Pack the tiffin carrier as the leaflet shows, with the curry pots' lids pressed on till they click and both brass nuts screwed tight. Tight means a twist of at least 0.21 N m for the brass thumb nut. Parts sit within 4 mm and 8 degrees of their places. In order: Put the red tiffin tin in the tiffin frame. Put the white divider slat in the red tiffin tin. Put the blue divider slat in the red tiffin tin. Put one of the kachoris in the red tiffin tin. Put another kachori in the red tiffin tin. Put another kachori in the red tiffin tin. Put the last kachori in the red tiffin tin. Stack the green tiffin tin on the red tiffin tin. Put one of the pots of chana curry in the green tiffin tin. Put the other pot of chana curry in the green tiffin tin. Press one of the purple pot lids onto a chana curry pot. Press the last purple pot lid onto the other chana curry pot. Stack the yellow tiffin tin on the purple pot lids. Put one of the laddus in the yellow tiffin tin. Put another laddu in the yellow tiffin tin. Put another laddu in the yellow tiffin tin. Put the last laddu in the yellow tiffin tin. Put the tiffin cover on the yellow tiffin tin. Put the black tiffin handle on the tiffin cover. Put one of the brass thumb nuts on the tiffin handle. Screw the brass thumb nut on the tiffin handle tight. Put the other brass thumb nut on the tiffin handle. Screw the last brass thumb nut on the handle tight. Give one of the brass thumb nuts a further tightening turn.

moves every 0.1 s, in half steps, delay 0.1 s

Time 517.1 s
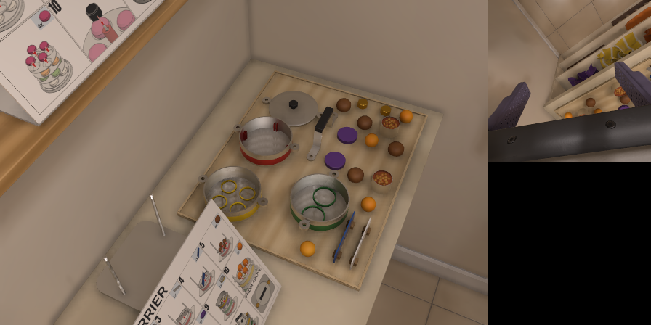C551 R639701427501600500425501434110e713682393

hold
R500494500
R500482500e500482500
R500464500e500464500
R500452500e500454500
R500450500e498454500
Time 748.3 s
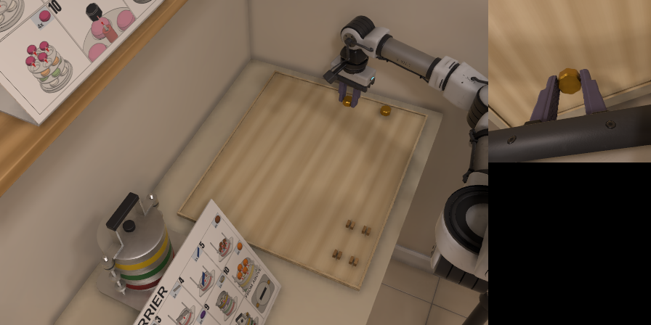C551 R553753503501600501417501556028e620697441

R408466415498464502500
R408468415498464502500
R408466415500464500500
R408466415500464500500
R408466415498466500500
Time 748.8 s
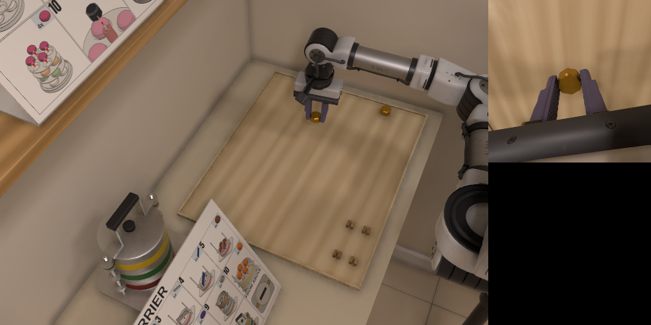C551 R528744480501600501403500526028e612692444

R410466415498466500500
R410466415500464500500
R410466415500464500500
R410466415500464500500
R410468415500464502500
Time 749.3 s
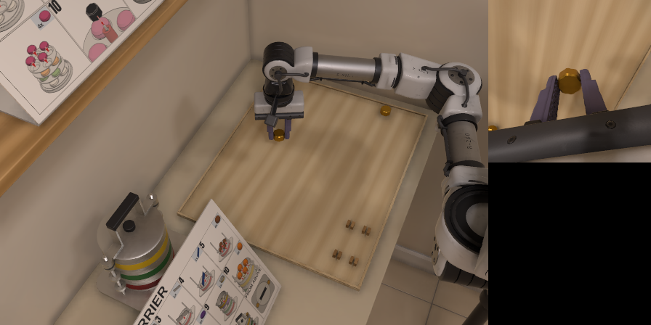C551 R504735457501600501400501493028e594687447

R410466415498466502500e412492501
R410464417498466500500
R410466417500464500500
R410466415500464500500
R410468415500464500500
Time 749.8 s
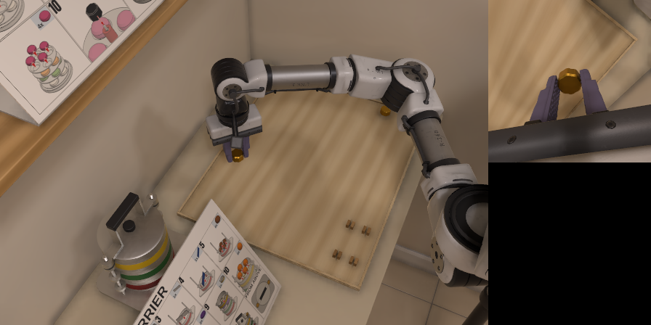C551 R480726434501600501408501460028e568683446

R410466415500466502500
R410466415500466502500e403468459
R410466415500464502500e406456449
R410466415500464500500e406462441
R410466415500466502500e404480437
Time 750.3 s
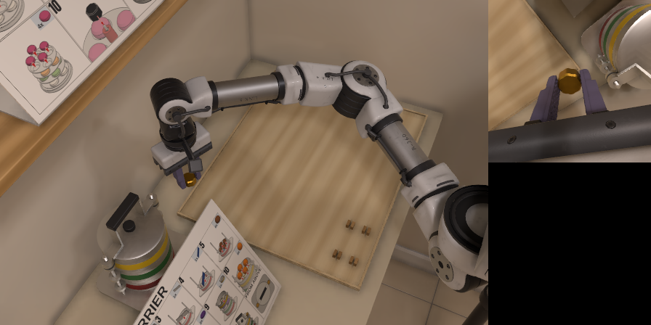C551 R455716411501600501426501432028e541674434

R408466417500466502500
R410466417500464502500
R410466415502464502500
R410472415502464502500
R414500419500466500500
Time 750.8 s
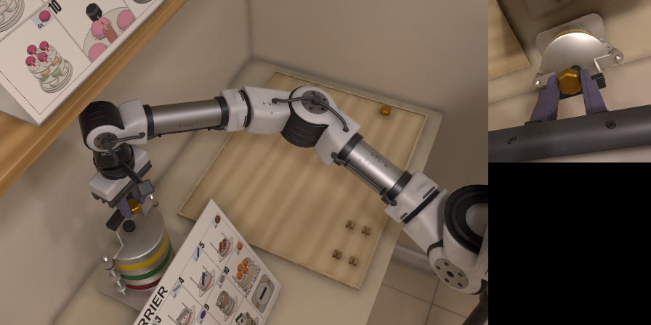C551 R430707388500600501453501412028e516671410

R421532428500470500500
R447560454502480502500
R475570480502490502500
R492560497
R498540502
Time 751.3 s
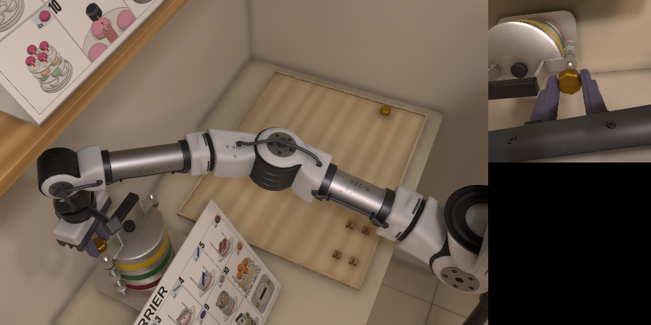C551 R418721377500600501468501405028e505678396

R500520500
hold
hold
hold
R500502502
R498504502
